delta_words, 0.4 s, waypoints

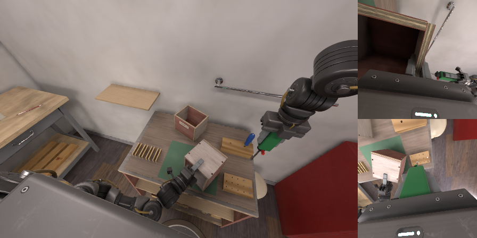R 323 401 269, 0 100 1, 96 1 -29, 42. L 107 610 286, 73 0 69, 0 -100 0, 11. Base. Camera 806, 0 73 69, 100 0 0

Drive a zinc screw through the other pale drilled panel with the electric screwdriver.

R left 18 up 1 away 4 close 10 L down 1 tipaway 0 close 11 B500500500
